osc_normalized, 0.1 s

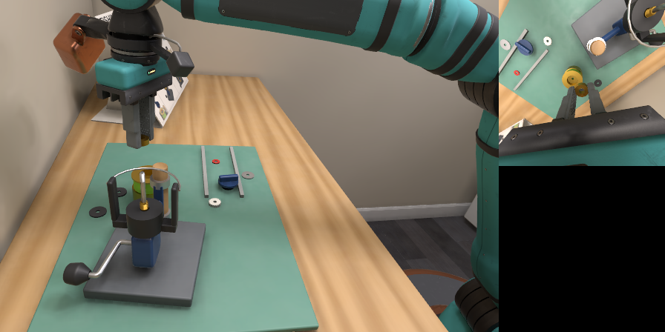R 763 -396 159, 0 -1 -100, 78 62 0, 22. Base. Camera 881 82 408, -49 -70 -52, -85 51 11

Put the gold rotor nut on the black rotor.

[0.021, 0.103, 0.055, 0.000, 0.000, 0.109, 0.70, 0.000, 0.000, 0.000]
